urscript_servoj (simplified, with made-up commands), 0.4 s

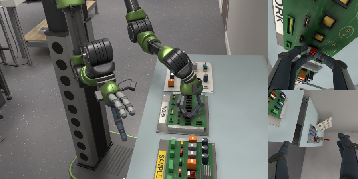R joints 44 6 129 0 -109 -1, 460 -582 257, 67 -62 -41, 30 -28 91, 126, tips 0 -75 146, 12 74 147, -12 74 147. L joints -44 29 66 -29 -74 -94, 554 -209 38, 5 -32 -94, 85 51 -13, 7, tips 0 12 142, 12 -22 147, -12 -3 142. Torso joints 693. Base. Camera 774 -1139 787, -37 75 -54, 91 40 -8
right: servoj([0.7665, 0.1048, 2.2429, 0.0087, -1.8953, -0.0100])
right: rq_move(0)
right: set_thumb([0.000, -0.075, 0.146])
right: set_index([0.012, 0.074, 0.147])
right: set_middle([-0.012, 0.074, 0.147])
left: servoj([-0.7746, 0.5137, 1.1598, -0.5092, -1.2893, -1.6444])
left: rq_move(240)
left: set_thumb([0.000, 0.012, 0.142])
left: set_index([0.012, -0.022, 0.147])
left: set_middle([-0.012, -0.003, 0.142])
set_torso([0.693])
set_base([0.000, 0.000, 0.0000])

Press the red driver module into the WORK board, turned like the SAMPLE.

right: servoj([0.7685, 0.1054, 2.2469, 0.0109, -1.8991, -0.0104])
left: servoj([-0.7784, 0.5130, 1.1751, -0.5054, -1.3123, -1.6537])
left: rq_move(255)
left: set_thumb([0.000, -0.001, 0.137])
left: set_index([0.012, 0.000, 0.140])
left: set_middle([-0.012, -0.001, 0.141])
set_base([0.000, 0.000, -0.0003])
